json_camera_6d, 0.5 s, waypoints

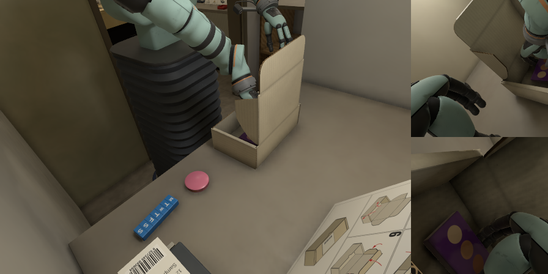R 146 -19 663, -2 86 51, 74 36 -57, 51, tips 13 7 104, 18 71 105, 3 72 105. L 214 -263 713, 19 85 50, -38 -40 83, 40, tips 13 -13 105, 18 -66 105, 3 -65 105. Base. Camera 1286, -12 -76 -63
{"right": {"position": [0.146, -0.019, 0.663], "rotation": [0.671, -0.368, 0.644, 0.741, 0.360, -0.566], "gripper": 0.051, "thumb": [0.013, 0.007, 0.104], "index": [0.018, 0.071, 0.105], "middle": [0.003, 0.072, 0.105]}, "left": {"position": [0.214, -0.263, 0.713], "rotation": [-0.906, 0.346, -0.242, -0.377, -0.405, 0.833], "gripper": 0.040, "thumb": [0.013, -0.013, 0.105], "index": [0.018, -0.066, 0.105], "middle": [0.003, -0.065, 0.105]}, "base": [0.000, 0.000, 0.000]}

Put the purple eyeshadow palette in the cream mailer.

{"right": {"position": [0.146, -0.015, 0.666], "rotation": [0.670, -0.370, 0.643, 0.742, 0.357, -0.567], "gripper": 0.037, "thumb": [0.014, 0.007, 0.104], "index": [0.018, 0.071, 0.106], "middle": [0.003, 0.071, 0.105]}, "left": {"position": [0.213, -0.263, 0.714], "rotation": [-0.906, 0.346, -0.242, -0.377, -0.405, 0.833], "gripper": 0.040, "thumb": [0.013, -0.013, 0.105], "index": [0.018, -0.066, 0.105], "middle": [0.003, -0.065, 0.105]}, "base": [0.000, 0.000, 0.000]}
